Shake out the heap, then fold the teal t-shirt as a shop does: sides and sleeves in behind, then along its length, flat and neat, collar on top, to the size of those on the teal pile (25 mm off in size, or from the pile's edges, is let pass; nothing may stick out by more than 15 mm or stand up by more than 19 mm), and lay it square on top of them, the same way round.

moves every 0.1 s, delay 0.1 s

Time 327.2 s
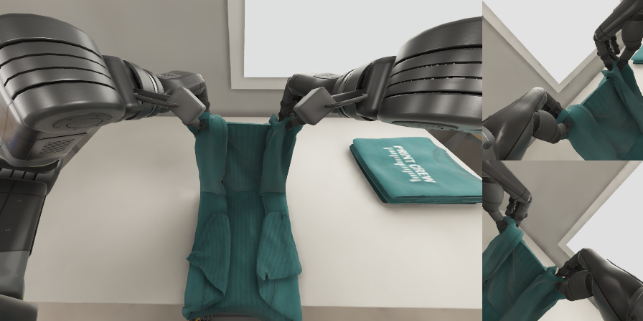C548 R525550329487593535469463588001t514536625i523552626m501552627r487548622l472549609e617531284 L481550329513593535467537413000t515466624i521451625m503452626r487453621l472452609e401557301 E500542

R499499505 L500498505 B495500500
R499499507 L500499507 B494500500
R500499507 L500499507 B493500500
R500499506 L499499506 B492500500
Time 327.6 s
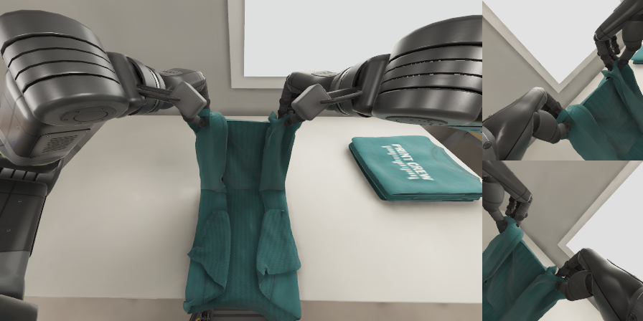C548 R525550332487593535469463588001t514536625i523552626m501552627r487548622l472549609e616531285 L481550332513593535467537413000t515466624i521451625m503452626r487453621l472452609e401558302 E500542

R500499507 L499499507 B491500500
R500498508 L500499508 B491500500
R500498509 L500499509 B490500500
R500499511 L500499511 B489500500
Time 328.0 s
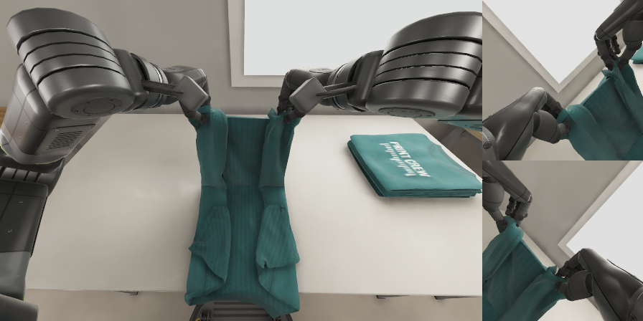C548 R525550335487593535469462587001t514536625i523552626m501552627r487548622l472549609e616532286 L481550335513593535467537413000t515466624i521451625m503452626r487453621l472452609e401558302 E500542

R499499511 L499499511 B489500501
R499499511 L500498511 B489500501
R500499512 L499499512 B488500500
R500499513 L500499513 B487500500
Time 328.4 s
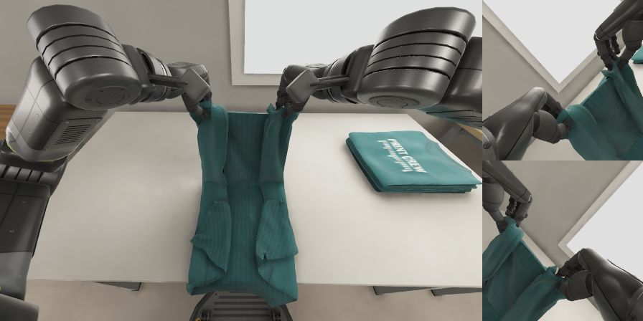C548 R525550340487593535469463587001t514536625i523552626m501552627r487548622l472549609e615533287 L481550340513593535467537413000t515466624i521451625m503452626r487453621l472452609e401559302 E500542

R500498513 L500499513 B487500500
R500498513 L500499513 B486500500
R500499515e497499503 L499499514 B485500500
R500499515 L499498514 B485500500
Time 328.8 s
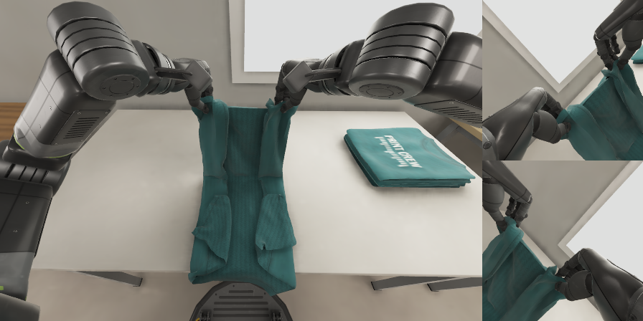C548 R525550345487593535469463587001t514536625i523552626m501552627r487548622l472549609e614534288 L481550346513593535467537413000t515466624i521451625m503452626r487453621l472452609e402559302 E500542

R500499515 L499498515 B485500500
R500499515 L500499516 B485500500
R499499516 L500500517 B484500500
R499499516 L500499516 B484500500
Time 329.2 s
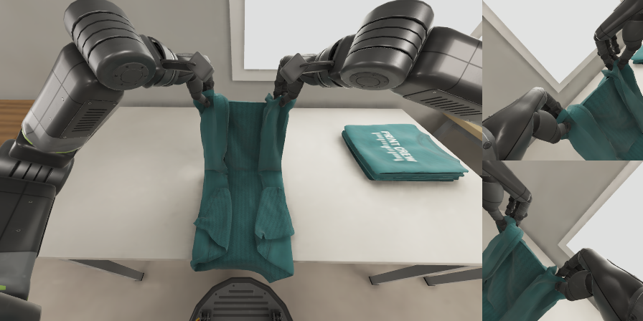C548 R525549352487593535469463587001t514536625i523552626m501552627r487548622l472549609e612534289 L481550352513593535467537413000t515466624i521451625m503452626r487453621l472452609e403560303 E500542

R500498516 L500498516 B483500501
R500498517 L499498516 B483500501
R500499517 L499499517 B483500500
R500499517 L499499518 B483500500
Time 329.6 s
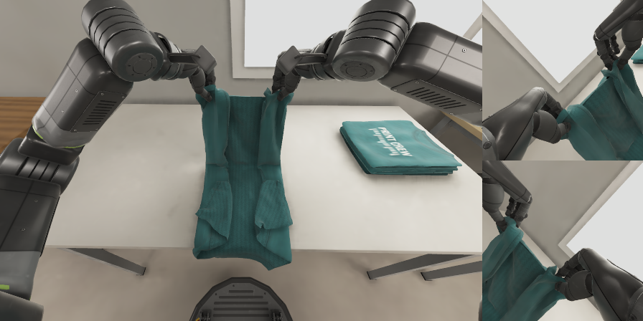C548 R525549359487593535469463587001t514536625i523552626m501552627r487548622l472549609e610535292 L481550359513593535467537413000t515466624i521451625m503452626r487453621l472452609e405560303 E500542

R500499517 L500499518 B483500500
R500499518e493497505 L500499517 B483500500
R500499517e493498505 L500498517 B483500500
R500498517 L499499517 B482500500
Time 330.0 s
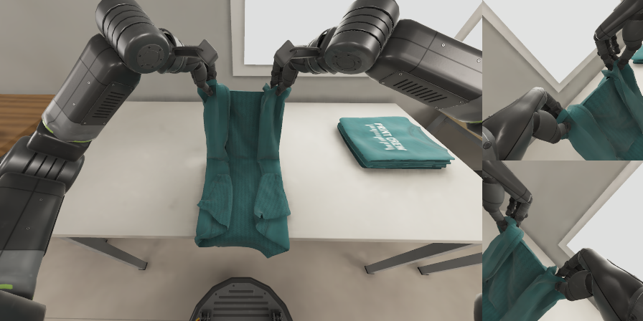C548 R525550366487593535469463588001t514536625i523552626m501552627r487548622l472549609e608535294 L481550367513593535467537413000t515466624i521451625m503452626r487453621l472452609e407560304 E500542

R499498517 L500499517 B482500500
R499498517 L500500517 B483500500
R500498518 L500498518 B483500501
R500499518 L499499518 B483500501
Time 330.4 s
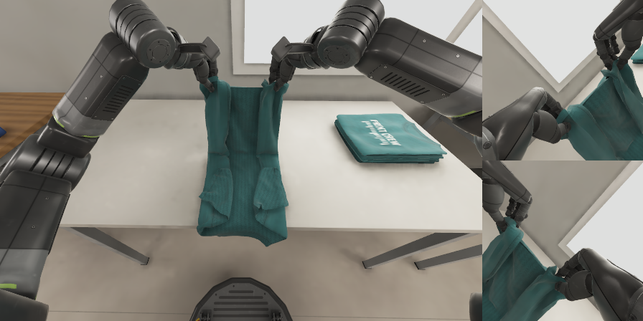C548 R525550374487593535469463587001t514536625i523552626m501552627r487548622l472549609e605535297 L481550375513593535467537413000t515466624i521451625m503452626r487453621l472452609e410560306 E500542

R500499517 L499499517 B483500500
R500498516 L500498516 B483500500
R500499517 L500498516 B483500500
R500499517 L500498516 B483500500
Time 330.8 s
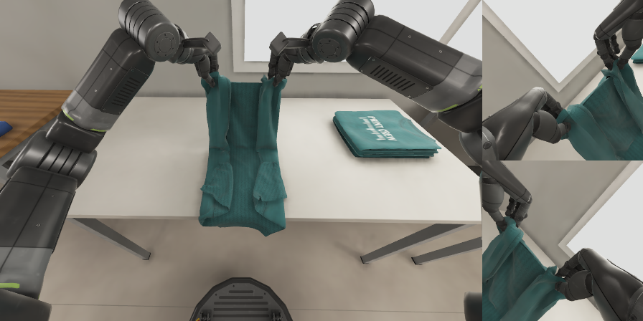C548 R525550381487593535469463588001t514536625i523552626m501552627r487548622l472549609e601536299 L481550382513593535467537413000t515466624i521451625m503452626r487453621l472452609e413559307 E500542

R500499516 L499498516 B484500500
R500498515 L499499516 B485500500
R500498516e490497505 L499499516e506495503 B485500500
R500499515 L500499515e506494503 B485500500
